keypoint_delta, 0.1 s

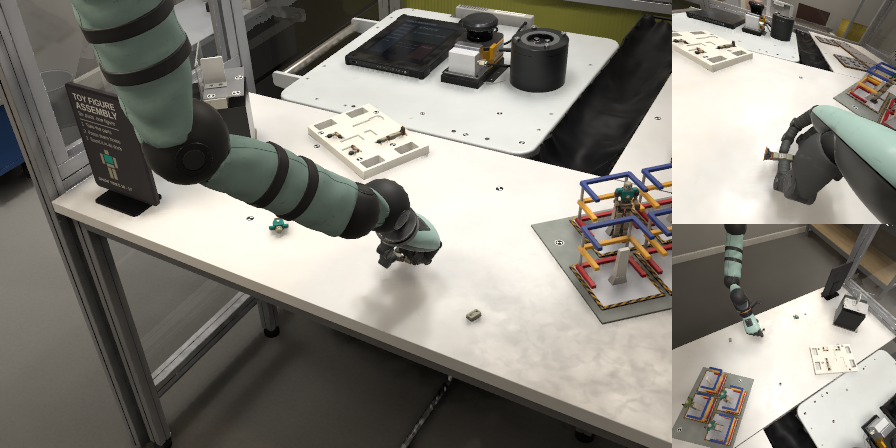R 31 824 1013, -28 94 20, 76 9 65, 0, tips 16 35 108, 22 55 109, 5 44 64, -12 41 57, -27 38 52. Base. Camera 847, -5 59 81, 100 8 0

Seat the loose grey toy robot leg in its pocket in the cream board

R497496496502499510514500510t501505498i500495497m500501498r500501499l500500500 B500500500
